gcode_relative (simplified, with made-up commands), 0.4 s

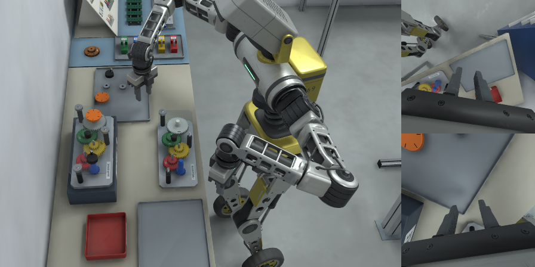R 394 -280 937, 0 1 -100, -89 -45 0, 42. L 333 325 1122, 1 0 -100, 80 59 1, 26. Base. Camera 726 1016 2261, -27 -60 -76, -93 36 5

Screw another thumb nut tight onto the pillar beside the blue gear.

T1 G91 G1 X30.1 Y-84.3 Z-29.7 A0.0 B0.2 C13.9 S42.5
